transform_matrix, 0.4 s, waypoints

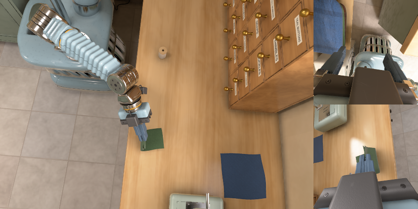R 458 -650 80, 33 -62 -71, -93 -10 -35, 3. L 424 202 92, 0 0 -100, 0 -100 0, 94. Camera 460 -769 870, 4 29 -96, 99 8 7
right matrix: -0.147 -0.932 0.330 0.458 -0.778 -0.097 -0.621 -0.650 0.611 -0.348 -0.711 0.080; gripper: 0.003
left matrix: 1.000 0.000 -0.001 0.424 0.000 -1.000 0.001 0.202 -0.001 -0.001 -1.000 0.092; gripper: 0.094

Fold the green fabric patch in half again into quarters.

right matrix: 0.044 -0.993 0.111 0.492 -0.747 -0.107 -0.656 -0.645 0.663 -0.054 -0.747 0.068; gripper: 0.000
left matrix: 1.000 0.000 -0.001 0.424 0.000 -1.000 0.000 0.202 -0.001 0.000 -1.000 0.092
